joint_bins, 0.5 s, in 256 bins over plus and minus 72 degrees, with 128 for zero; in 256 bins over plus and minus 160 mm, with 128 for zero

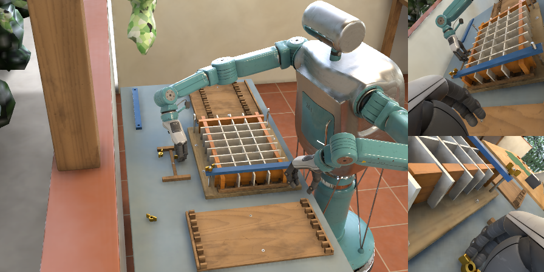R joints 92 16 -76 36 110 -74 -73, 663 -125 815, 0 0 -100, 6 100 0, 19, tips 16 29 124, 23 65 125, 6 63 125. L joints 134 81 -109 105 122 -72 -43, 466 351 968, 0 0 -100, -42 91 0, 33, tips 15 -23 124, 24 -70 125, 7 -71 125. Torso joints 187. Base. Camera 1235 1268 1933, -36 -74 -56, -91 42 2

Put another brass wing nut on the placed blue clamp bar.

128 128 128 128 128 128 128 20 128 130 128 128 122 128 128 125 128 128 128 128 128 128 128 128 87 128 128 128 128 128 128 128 128 128 128 128 128 128
